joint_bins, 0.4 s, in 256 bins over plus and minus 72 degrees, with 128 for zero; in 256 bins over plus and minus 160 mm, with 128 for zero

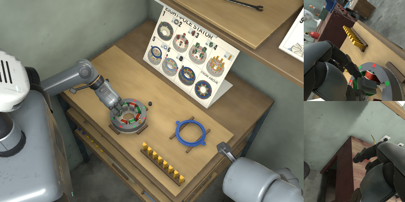R joints 62 84 -34 104 -100 82 -145, 555 -243 495, 0 0 -100, 100 0 0, 71, tips 17 -13 122, 29 105 124, 6 44 75, -13 40 67. L joints -38 22 18 131 72 -72 -87, 324 342 110, 35 2 -94, -35 93 -11, 10, tips 16 -27 124, 25 -61 125, 6 -45 64, -13 -42 57. Torso joints 861. Base. Camera 241 -393 1200, 17 55 -82, 95 -31 -1

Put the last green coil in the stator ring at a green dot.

128 128 128 128 128 128 128 188 128 128 128 128 128 128 128 128 128 128 128 128 127 126 125 125 126 132 126 0 128 128 128 128 128 128 128 128 128 128 128 128 128 128 128 128
